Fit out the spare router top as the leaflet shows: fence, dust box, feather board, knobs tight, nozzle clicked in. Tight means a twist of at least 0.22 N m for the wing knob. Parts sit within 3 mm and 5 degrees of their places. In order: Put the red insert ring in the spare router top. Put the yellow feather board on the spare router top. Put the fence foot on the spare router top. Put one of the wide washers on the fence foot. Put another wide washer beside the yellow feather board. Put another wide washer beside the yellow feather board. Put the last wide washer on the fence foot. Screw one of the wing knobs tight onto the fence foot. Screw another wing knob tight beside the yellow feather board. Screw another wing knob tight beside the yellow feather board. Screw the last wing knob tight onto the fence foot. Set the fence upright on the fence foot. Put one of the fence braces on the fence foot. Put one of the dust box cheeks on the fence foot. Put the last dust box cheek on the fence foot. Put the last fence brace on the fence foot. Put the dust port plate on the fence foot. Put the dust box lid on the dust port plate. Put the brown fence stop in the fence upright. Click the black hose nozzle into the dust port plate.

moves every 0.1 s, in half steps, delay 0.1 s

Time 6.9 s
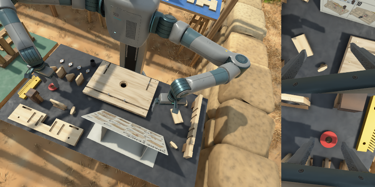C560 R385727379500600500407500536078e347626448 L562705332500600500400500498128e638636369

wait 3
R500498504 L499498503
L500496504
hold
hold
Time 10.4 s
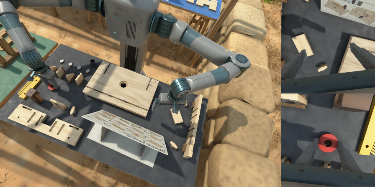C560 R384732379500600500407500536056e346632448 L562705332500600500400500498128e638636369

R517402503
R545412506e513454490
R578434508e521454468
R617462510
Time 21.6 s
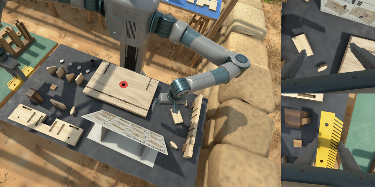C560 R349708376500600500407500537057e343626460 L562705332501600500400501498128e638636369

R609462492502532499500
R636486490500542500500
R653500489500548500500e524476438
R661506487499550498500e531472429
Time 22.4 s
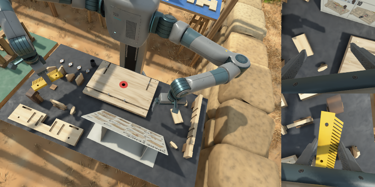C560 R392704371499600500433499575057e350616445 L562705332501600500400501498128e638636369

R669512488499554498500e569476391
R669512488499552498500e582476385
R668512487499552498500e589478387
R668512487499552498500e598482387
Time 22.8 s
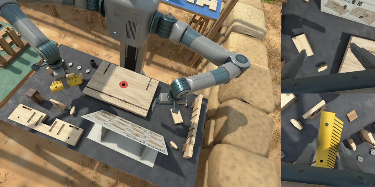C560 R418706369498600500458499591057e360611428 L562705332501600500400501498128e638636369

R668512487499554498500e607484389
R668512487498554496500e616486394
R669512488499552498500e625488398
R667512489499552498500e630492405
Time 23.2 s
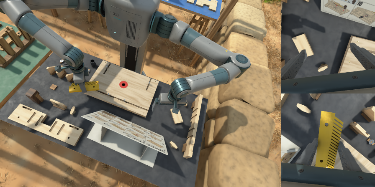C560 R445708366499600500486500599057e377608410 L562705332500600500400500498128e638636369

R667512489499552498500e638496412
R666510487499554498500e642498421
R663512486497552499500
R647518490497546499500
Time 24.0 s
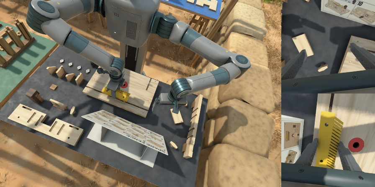C560 R490714361499600500534500594057e418608386 L562705332500600500400500498128e638636369

R503498503
hold
hold
R499506503499500498500
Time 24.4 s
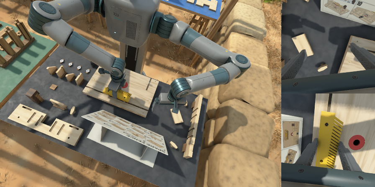C560 R491714361500600500536500593057e419608386 L562705332500600500400500498128e638636369

R499516503
R497520503
R499518503
R499516503
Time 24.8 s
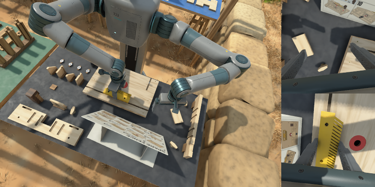C560 R491717361500600500536500593057e419610385 L562705332500600500400500498128e638636369

R499514503
R499510503
hold
hold
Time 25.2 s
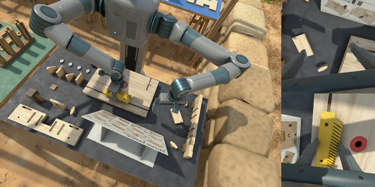C560 R491719361500600500536500593057e419611385 L562705332500600500400500498128e638636369

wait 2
R499506503
R499514503
R499520503
R499520503
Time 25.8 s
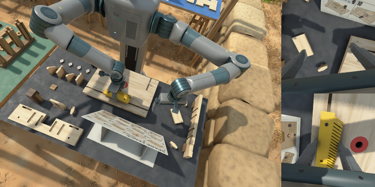C560 R491720361500600500536500593057e419612384 L562705332500600500400500498128e638636369

R499516503
R499514503
R499510503
hold
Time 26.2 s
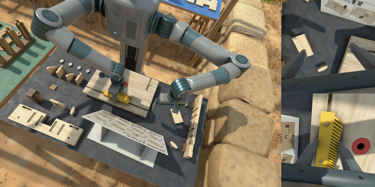C560 R491723361500600500536500593057e420614384 L562705332500600500400500498128e638636369

hold
hold
R499500503498500501519
hold
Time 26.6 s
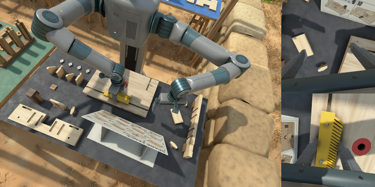C560 R491724361501600500536500593060e420615383 L562705332500600500400500498128e638636369

hold
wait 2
R499498503
Re502500499
hold
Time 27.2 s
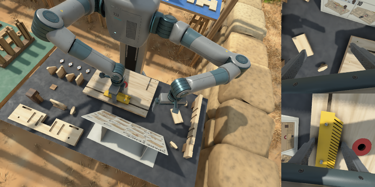C560 R491724361500600500536500593076e420615383 L562705332500600500400500498128e638636369

hold
hold
R499484503
R499468503
R493442499
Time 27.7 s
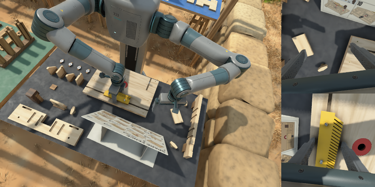C560 R491724361500600500536500593076e421614383 L562705332500600500400500498128e638636369

R484426494
R455432479e458466524
R422454463e437484525
R388478444e418504527
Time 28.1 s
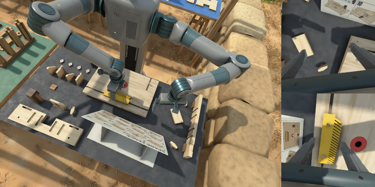C560 R490716360500600499536501593076e417609386 L562705332500600500400500498128e638636369

R367498431502500499490e409522527
R353508425
R349514424
R348514423
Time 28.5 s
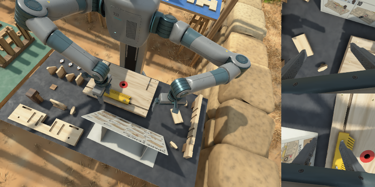C560 R470713350501600500536500593066e403610391 L562705332500600500400500498128e638636369

R346516423
R345514422
R346516423
R347514421e462544513
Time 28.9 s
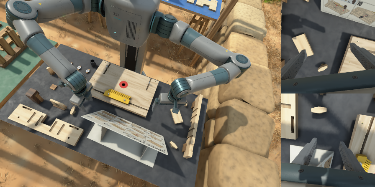C560 R446715337501600501535499593066e391617395 L562705332500600500400500498128e638636369

R348516423e473544508
R347514421e483548501
R348514423e493552494
R345514422e508556483
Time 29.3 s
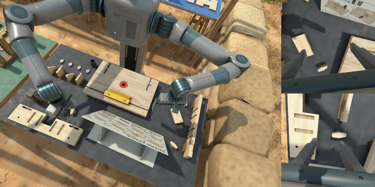C560 R421718325501600501536499593066e385624398 L562705332500600500400500498128e638636369

R350516424e522562477
R368524433
R396530447
R434526467
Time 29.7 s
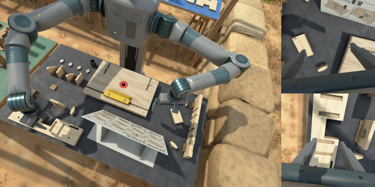C560 R398721313501600501536499593066e386633395 L562705332500600500400500498128e638636369

hold
R487504495
hold
hold
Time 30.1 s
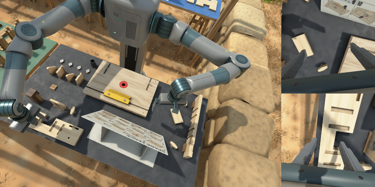C560 R389724308501600501536499593066e390639392 L562705332500600500400500498128e638636369

hold
R501518502
R501536502498498501500
R501546502
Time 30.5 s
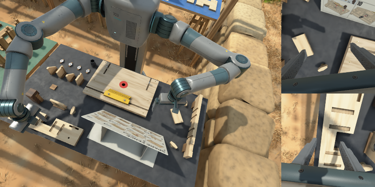C560 R389726308500600500536500593066e390639392 L562705332500600500400500498128e638636369

R501544502
R502540504500500500500
R502536504
R500530504
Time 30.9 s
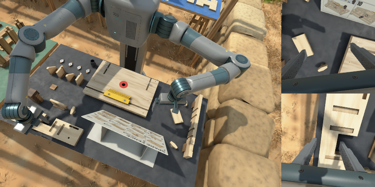C560 R389733308500600500535500594066e391644391 L562705332500600500400500498128e638636369

R499522503
hold
R499504503
hold
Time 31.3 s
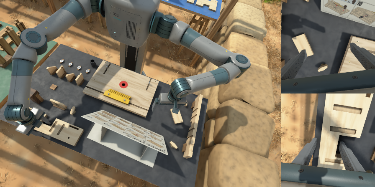C560 R389736308500600500535500594066e392647391 L562705332500600500400500498128e638636369

R500500504500500500460
R500498504500500500460
R500498504500500500460
R499498503500500500490
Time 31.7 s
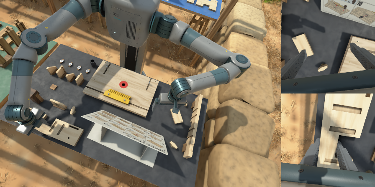C560 R389737308500600500535500594045e392647391 L562705332500600500400500498128e638636369

R499498503500500500490
R499498503498500501490
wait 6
R499490503
R499478503
R499454503
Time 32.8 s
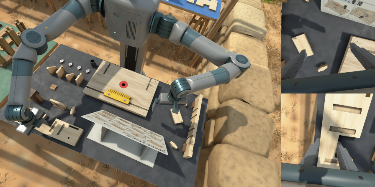C560 R389737308500600500535500594046e392647391 L562705332500600500400500498128e638636369

R500426504
R503400505
R503386507502498499500
R507386515502494499500
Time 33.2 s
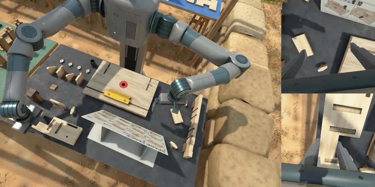C560 R389728308499600499535501594046e389641392 L562705332500600500400500498128e638636369

R514396525502486499500
R526418543502474499500
R540438559500462500500
R555460576502448499500e454452543
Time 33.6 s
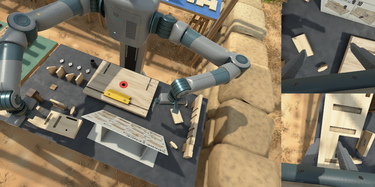C560 R392711311499600500526501597046e386630396 L562705332500600500400500498128e638636369

R567478588501438497500e454458543
R574488598501432497500
R575494602502430499500
R576496604504430498500
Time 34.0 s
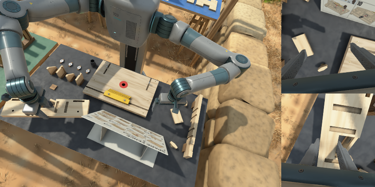C560 R402708324499600498492501600046e377622404 L562705332500600500400500498128e638636369

R577498605504430498500
R577498605504430498500
R577498605502428499500e480486524
R577498605502428499500e490486516
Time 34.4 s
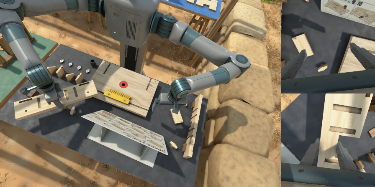C560 R415708340499600499455501589046e371619410 L562705332500600500400500498128e638636369

R578496603502428499500e492488512
R578496603504428498500e498494505
R576498604503428501500e501494502
R576498604503428501500e505494497
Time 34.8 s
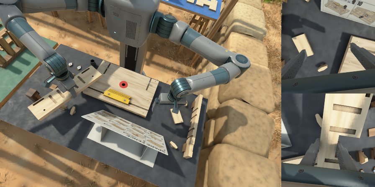C560 R427708356500600499423501564046e369617414 L562705332500600500400500498128e638636369

R576498604503428501500e509496491
R576496604502430499500e515492489
R576496604502430499500e519490485
R576498604502430499500e525494478
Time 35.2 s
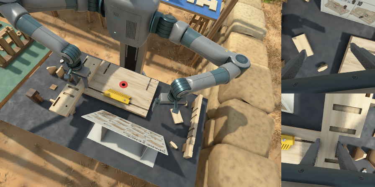C560 R440709371500600499404500529046e370615414 L562705332500600500400500498128e638636369

R576498604503428501500e532494470
R580498597503428501500e543494460
R584496591503428501500e557492452
R591496583503428501500e574490442
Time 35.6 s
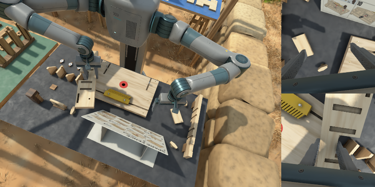C560 R453709387500600499401500489046e374614409 L562705332500600500400500498128e638636369

R600496575500428500500e588494433
R608498563500430500500e605496427
R616498552500430500500e621498424
R627498541500430500500e635500425
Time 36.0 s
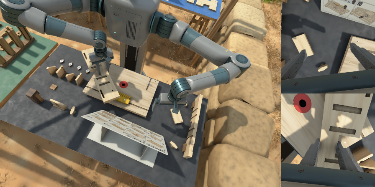C560 R469709398500600500413500451046e387613399 L562705332500600500400500498128e638636369

R634496533500428500500e644504429
R640496526500428500500e654506438
R641498523500430500500e654510447
R627506518499438498500e637516459
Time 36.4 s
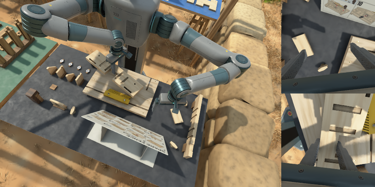C560 R490710402499600500439500420046e410613387 L562705332500600500400500498128e638636369

R607514517499448498500e616522469
R569514510499466498500e573516482
hold
R511500504
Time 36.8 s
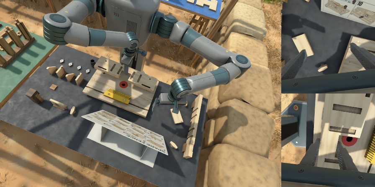C560 R507712404499600501464500407046e430616381 L562705332500600500400500498128e638636369

hold
hold
hold
R501504502
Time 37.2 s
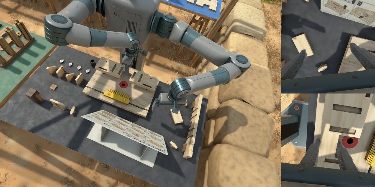C560 R507712404500600501465501406046e431616381 L562705332500600500400500498128e638636369

R499512503
R499516503497500499500
R496516502
R499512503
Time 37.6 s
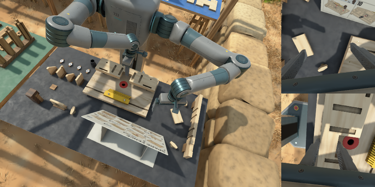C560 R508715404500600500465500406046e432618380 L562705332500600500400500498128e638636369

R499512503498500501500
hold
hold
hold
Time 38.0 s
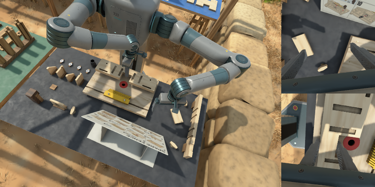C560 R507717404500600500465500406046e432619380 L562705332500600500400500498128e638636369

hold
hold
R501512502
R501526502
R501530502
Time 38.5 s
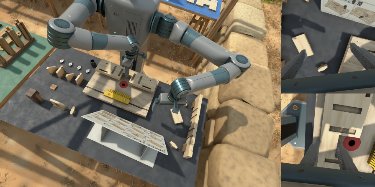C560 R507718404500600500465500406046e432620379 L562705332500600500400500498128e638636369

R500524500
R501518502
R501514502
hold
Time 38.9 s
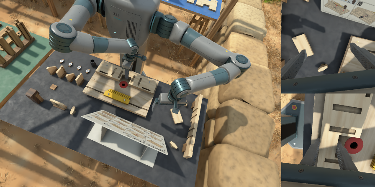C560 R507723404500600500465500407046e433624379 L562705332500600500400500498128e638636369

hold
hold
R501502502500500500519
hold
hold
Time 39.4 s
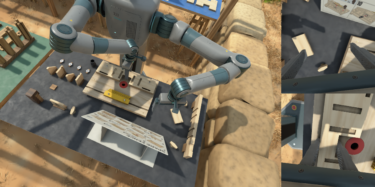C560 R507724404500600500465500407048e433625378 L562705332500600500400500498128e638636369

hold
R496498502
hold
hold
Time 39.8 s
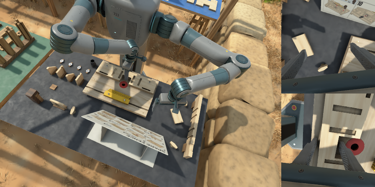C560 R508724404500600500465500407065e434625378 L562705332500600500400500498128e638636369

hold
R499470503
R499440503
R499412503
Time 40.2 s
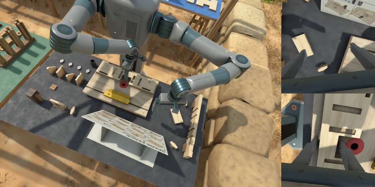C560 R507724404500600500465500407065e433625378 L562705332500600500400500498128e638636369

R500406504e484432518
R500428504
R499458503
R499482503
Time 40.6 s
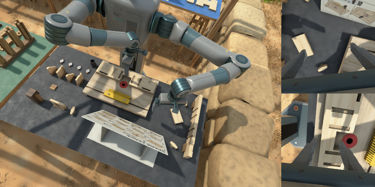C560 R507710404500600500464500407065e431615381 L562705332500600500400500498128e638636369

hold
hold
hold
hold
B494505500
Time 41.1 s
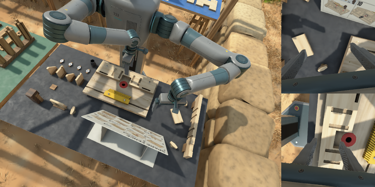C560 R507708404500600500465500407065e431613381 L562705332500600500400500498128e638636369

B485512500
B474521500
B465529500
B458535500
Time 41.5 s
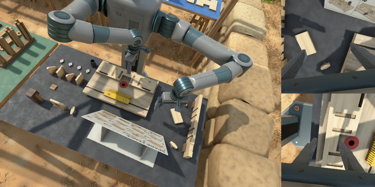C560 R513708408500600500465500407065e438613385 L568705336501600500400501498128e645636373

B454538500
B453539500
B454538500
B457534500
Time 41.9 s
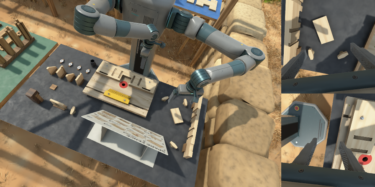C560 R536708420500600500465500406065e459613397 L591705348500600500400500498128e666636385

B463529500
B472523500
B482515501
hold
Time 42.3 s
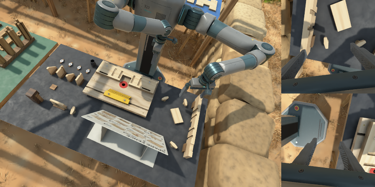C560 R554708431500600500464500407065e476614408 L609705359500600500400500498128e684636395

hold
hold
hold
hold
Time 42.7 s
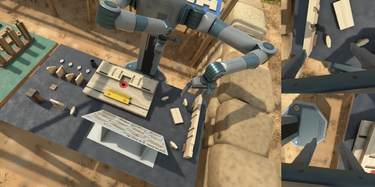C560 R555708431500600500465500407065e478614409 L609705359501600500400501498128e686636396

hold
hold
hold
hold
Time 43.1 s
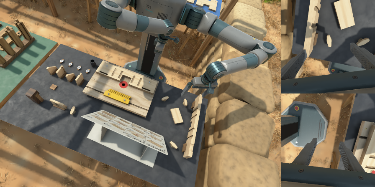C560 R556708432500600500465500406065e479613409 L611705360500600500400500498128e686636397

hold
hold
R474488496500508500479
R441482487500518500500
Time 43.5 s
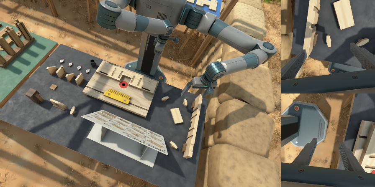C560 R556708432500600500465500406065e479614409 L610705360500600500400500498128e686636397

R399484476500532500500
R367494469500544500500e352498542
R349504464500550500500e336502556
R341508461500554500500e330506570
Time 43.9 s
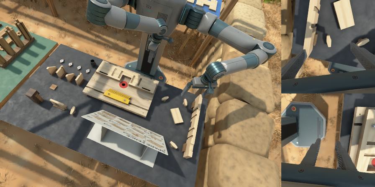C560 R543706428500600500452500412044e464612413 L610705360500600500400500498128e686636397

R339510462500554500500e331512582
R337510463500554500500e339514594
R336510465501554502500
R335510468499554503500
